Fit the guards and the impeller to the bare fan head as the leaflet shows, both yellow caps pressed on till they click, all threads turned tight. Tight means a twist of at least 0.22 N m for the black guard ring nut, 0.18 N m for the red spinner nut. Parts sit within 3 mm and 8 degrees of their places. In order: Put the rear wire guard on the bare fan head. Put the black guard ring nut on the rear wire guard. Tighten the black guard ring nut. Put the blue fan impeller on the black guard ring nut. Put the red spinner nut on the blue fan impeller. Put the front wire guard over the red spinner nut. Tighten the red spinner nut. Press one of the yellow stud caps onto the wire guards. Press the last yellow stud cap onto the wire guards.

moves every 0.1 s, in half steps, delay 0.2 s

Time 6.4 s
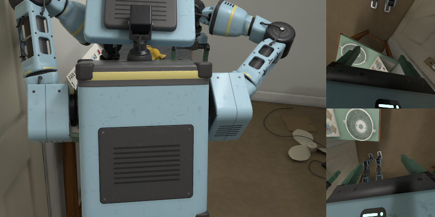C529 R535656611499600500598501518110e605614582 L463679586500600501402500482110e411581550

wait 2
B500499501
B501497502
B501496504
B501494505
B501493506
B501492506
B502491507
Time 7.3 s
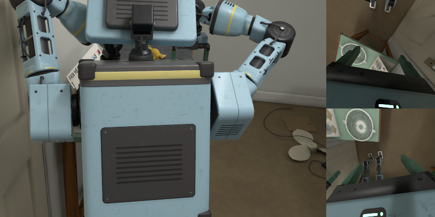C529 R535656612499600500598501519110e606614584 L464679586500600501402500481110e412581549

B502489509
B502488511
B503486511
B503485512
B503484513
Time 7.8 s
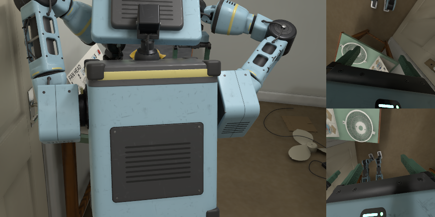C529 R537656615499600500598501522110e608614589 L466679587500600501402500478110e416581549

B503483514
B504482515
B504480517
B504479518
B504478518
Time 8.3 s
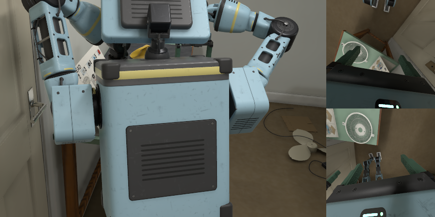C529 R539656620499600500596501527110e612614598 L470679589500600501404500473110e422581548

B505477519
B505476520
B505475521
B505474522
B506472523
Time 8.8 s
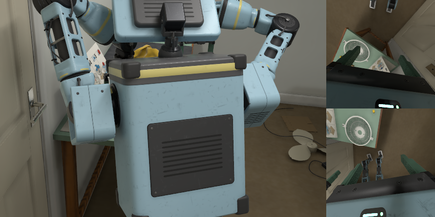C529 R542656628499600500594501534110e616614611 L476679591500600501406501466110e430581547

B506471523
B506470524
B506470525
B507469527
B507468527
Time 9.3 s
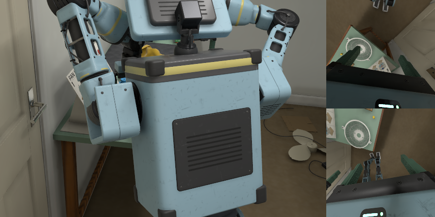C529 R545656638499600500591501542110e620614627 L482679596500600501409500458110e440581548

B507467527
B507466528
B507465529
B507465529
B508464530
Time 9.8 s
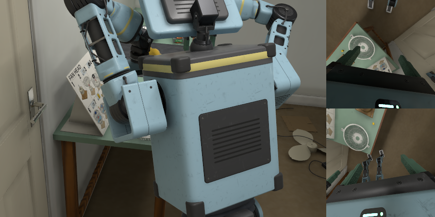C529 R547656649499600500586501551110e623614646 L489679601500600501414500449110e452581549

B508463531
B508463531
B508462531
B508462532
B508462532
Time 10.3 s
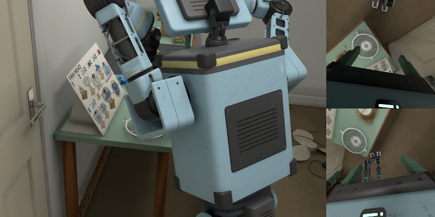C529 R548656662499600500580501560110e624614668 L496679607500600501420500440110e465581551

B508461532
B509460533
B509460534
B509460534
B508459534
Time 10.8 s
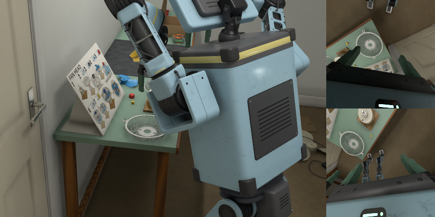C529 R548656676499600500572501570110e622614691 L502679615500600501428501430110e479581556

B508459533
B509459534
B509459534
B509459534
B509459534
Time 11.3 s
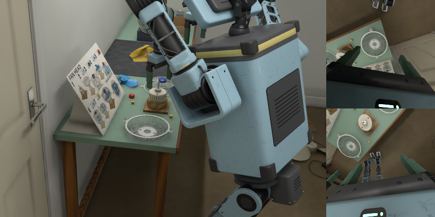C529 R546656690499600500562501578110e617614715 L508679624500600501438500422110e493581563

B509459534
B509459535
B509459535
B509459534
B509459534
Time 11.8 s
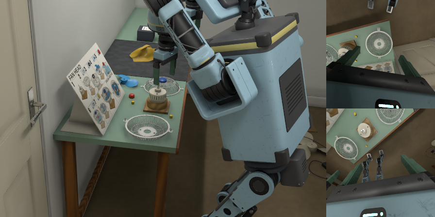C529 R541656704499600500551501586110e609614738 L513679634500600501449500414110e505581571

B508459533
B508459533
B509460533
B509461534
B508461533
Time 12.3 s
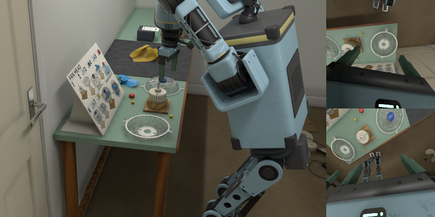C529 R535656718499600500540501592110e598614760 L516679645500600501460500408110e517581581

B508461532
B508461532
B508462532
B508463531
B508463530
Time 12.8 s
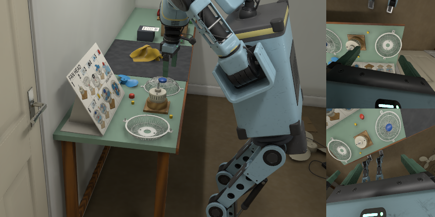C529 R528656730499600500528501596110e585614779 L518679655500600501472500404110e527581592

B508463530
B508465530
B507466529
B507466528
B507466527
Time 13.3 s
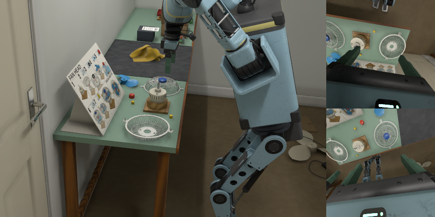C529 R519656740499600499517501599110e571614796 L518679665500600500483500401110e534581603

B507468527
B506469526
B506469526
B506470525
B506471524
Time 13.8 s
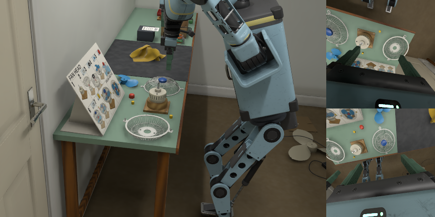C529 R511656749500600499507501600110e556614809 L518679673500600500493500400110e540581614

B506472523
B506473522
B505475521
B505476520
B505477520
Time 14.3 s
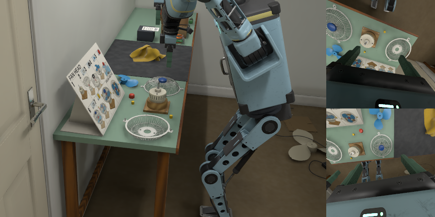C529 R503656755500600499498501600110e543614820 L517679681499600500502500400110e544581623

B504477519
B504479517
B504480516
B504481516
B503482515
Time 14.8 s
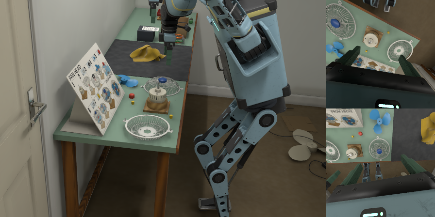C529 R496656760500600499491501600110e531614827 L515679687499600500510500400110e547581631

B503484514
B503485512
B503486511
B502487510
B502489510
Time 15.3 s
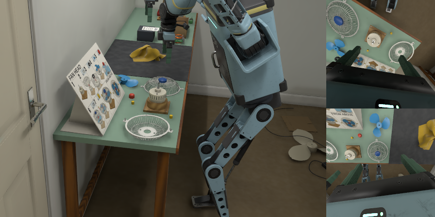C529 R491656763500600499485501599110e522614832 L514679691499600500515500401110e549581637

B502490508
B502492507
B501493506
B501494505
B501495504
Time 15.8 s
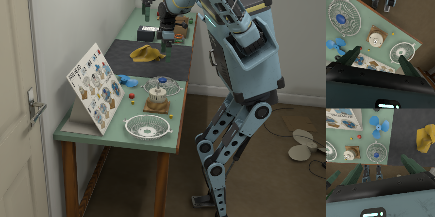C529 R488656765500600499482501598110e516614835 L513679694499600500518500402110e549581641

hold
B500498501
hold
hold
hold
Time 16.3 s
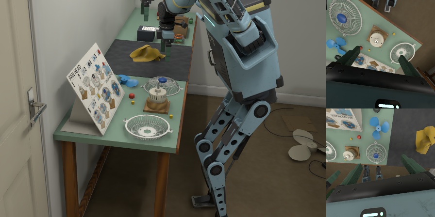C529 R487656766500600499481501598110e514614836 L513679695499600500519500402110e550581643

hold
R492512498500502500460 L500506491500490500460e497506487
R480526499500506500500 L504514479500478500460e495514475
R463548497500510500500 L507526463500458500460e495522457
R449566494500514500500 L508536448500440500460e495530444
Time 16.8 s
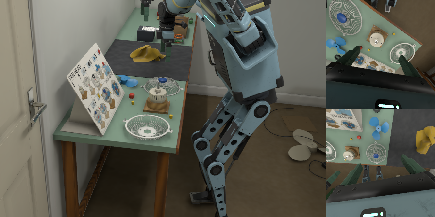C529 R486657766500600499481501598108e514615836 L513680694499600500522500403108e550581642

R442578495500516500500 L510542440500430500460e495542430
R437582495500518500500 L512544437500426500469e497552422
R437584495500518500500 L513546435500426500500e501564415
R437584495499518502500 L513544435500426500500e508570414
R437584495499518502500 L512546437500424500500e513582412
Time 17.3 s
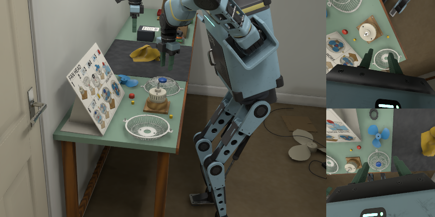C529 R472674765500600499494501600070e509622832 L516689680500600500570500428035e548591626

R437584495500518500500 L510546436500424500500e521592414
R437584495502518501500 L510546436500424500500e531598417
R436584494501518503500 L510544436500424500500e538598425
R436584494499518502500 L511544434498424499500
R437584495499518502500 L511546434498424499500
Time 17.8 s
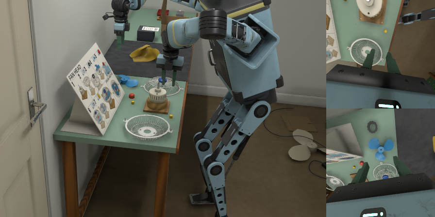C529 R455697763501600500511500599070e501632824 L519702663500600501600500491033e553614602

R437584495499518502500 L512546437500426500500
R440584494500516500500 L512546437500426500500e561576455
R447584493500516500500 L512548437497424501500
R456580493499516502500 L512552437498424499500e551560474
R474560498499510502500 L509552446500428500500
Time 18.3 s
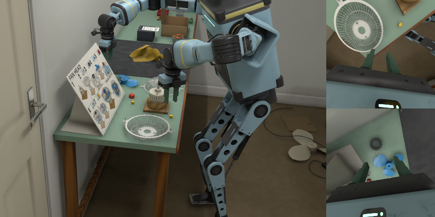C529 R438720762501600499528500596070e495646809 L522714645500600501582499558033e567631589

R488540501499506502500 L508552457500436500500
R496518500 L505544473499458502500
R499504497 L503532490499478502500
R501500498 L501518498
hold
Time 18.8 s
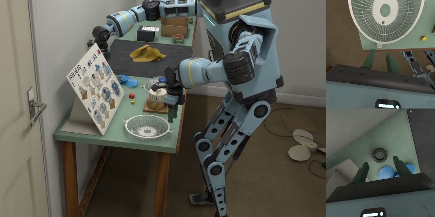C529 R432734761500600499536501593070e494656800 L525728632501600500535500594033e577642585

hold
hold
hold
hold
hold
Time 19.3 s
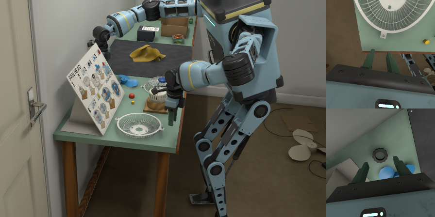C529 R432734761500600499536501593070e494655800 L525731632500600500531500595033e576643585

R498510499 L493492501
R498520499 L487486503
R498534499 L477488506
R497538501502500501500 L471492508
R498538499 L479504505
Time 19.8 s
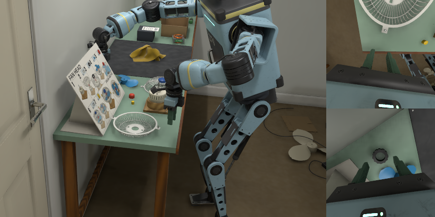C529 R432736761500600499536501593070e494657799 L524729632500600500531500595033e575643585

R498530499 L492514503
R500524500 L500512500
R500520500
hold
hold
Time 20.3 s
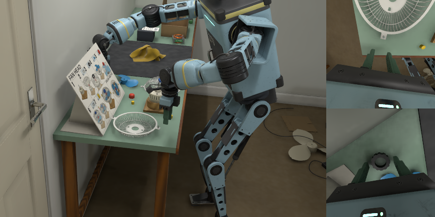C529 R431745761500600500536500593070e495663794 L520730633500600500531500595033e571643586

hold
R500500500
R500500500500500500460
R500500500500498500460 L500502500
R500500500500500500460
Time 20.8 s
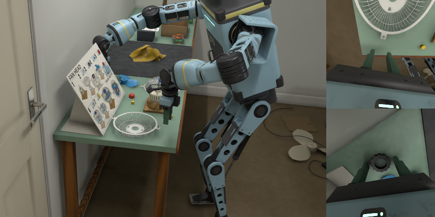C529 R431747761500600500536501593070e495664793 L520730633500600500531500595033e571643586

R500500500500500500460 L500500500
R500500500500500500490
R500500500500500500490
R500500500500500500490
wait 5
L492494503
L478488507
L461486514e460488518
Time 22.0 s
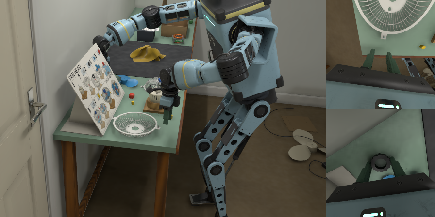C529 R431747761500600500535501593053e495664793 L520730633500600500531500595033e571643586

L452492518
L465504511
L488518505
L500516500
L501506498500500500500
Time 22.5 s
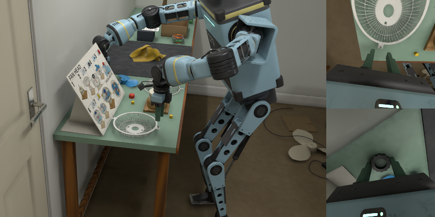C529 R431747761500600500536501593053e495664794 L511729636500600500531500595033e563641590

hold
hold
hold
L500510500
L500522500
L500538500
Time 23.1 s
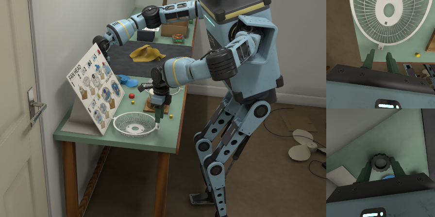C529 R431747761500600500536501593053e495664794 L511730636500600500531500595033e562642590

L500546500
L500542500
L500532500
L500526500
L500522500
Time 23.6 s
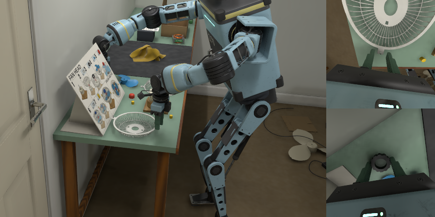C529 R431747761500600500536501593053e495664794 L511740636501600499531500595033e560647591

L500512500
hold
hold
L500500500500498500467
hold
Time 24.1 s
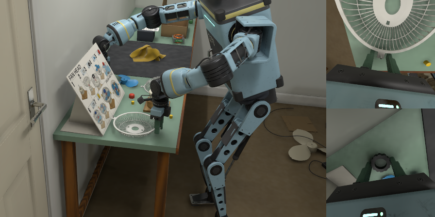C529 R431747761500600500536501593053e495664794 L511744636500600499531500595033e559649592

L500500500500500500500
hold
hold
hold
L497484501500502500500e501486498
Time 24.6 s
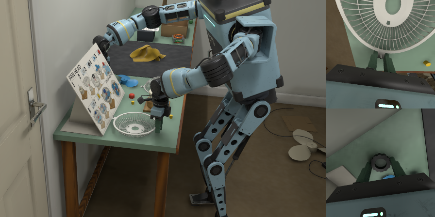C529 R431747761500600500536501593053e495664794 L511744636500600499531500595017e559649592

L497464501500508500500e505476496
L497434501499524502500e513468493
L499410502500538500500e522458489
L495394511500544500500e518452491
L491396522500548500500e504454502
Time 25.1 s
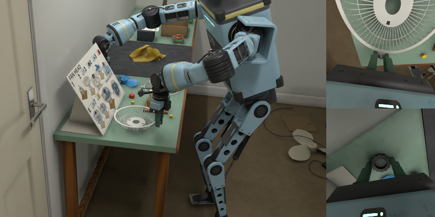C529 R431747761500600500536500593053e495664794 L511734636500600499542501591017e560645591

L483406543500550500500
L472418564500548500500
L465444583500548500500
L460464596500548500500
L467476604500550500500e423480564
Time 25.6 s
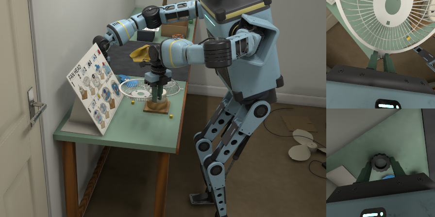C529 R431747761500600500535501593053e495664793 L506709647500600499578500563017e558633593

L477478607502550501500e431478566
L496478606502548501500
L514482606502548501500
L530488600502546501500
L538496589500542500500
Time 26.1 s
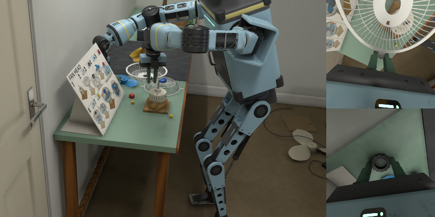C529 R431747761500600500536500593053e495664794 L500703676500600498598500521017e538628610

L529508562501532498500
L517518533503522499500
L505514512
hold
L500500500
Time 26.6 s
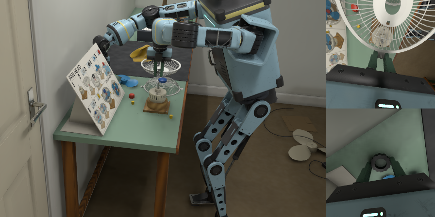C529 R431747761500600500536500593053e495664794 L507704693500600499600500490017e529628623

hold
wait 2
L499488497
L499474493
L498462472e522476475
L495460448e534474459
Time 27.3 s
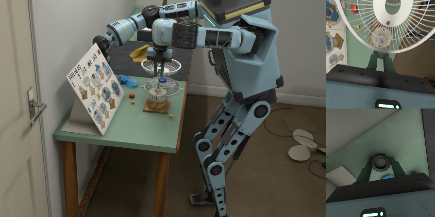C529 R431747761500600500536501593053e495664794 L507704693500600499600500491017e529628623

L491474426
L491500417
L493538429
L495568453
L497580476
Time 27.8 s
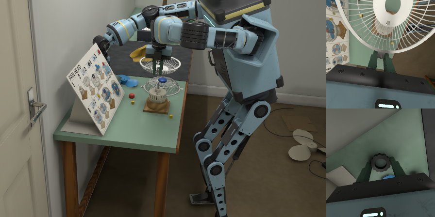C529 R431747761500600500536501593053e495664794 L505697678500600500600500491017e539625611

L496572489500502500500e493534501
L499554497e494520504
L501534498
L500514500
hold
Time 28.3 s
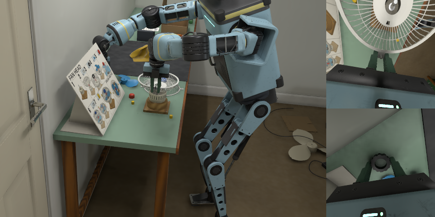C529 R431747761500600500536500593053e495664794 L505715671500600499599500490017e539635608

hold
hold
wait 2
L502502501
L502506501500498500500
L502508501
